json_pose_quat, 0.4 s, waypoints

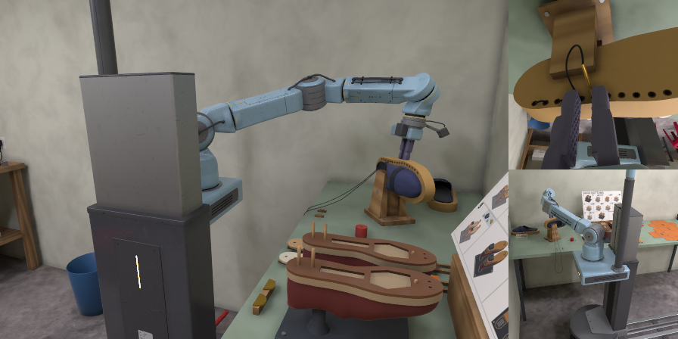R 274 -606 1006, -8 13 -99, -87 -50 0, 12. Base. Camera -826 -557 1222, 90 36 -24, 37 -93 -2
{"arm": {"position": [0.274, -0.606, 1.006], "rotation": [0.039, -0.863, 0.499, 0.067], "gripper": 0.012}, "base": [0.000, 0.000, 0.000]}

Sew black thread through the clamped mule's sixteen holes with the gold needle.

{"arm": {"position": [0.252, -0.572, 1.023], "rotation": [0.003, -0.864, 0.502, 0.042]}}
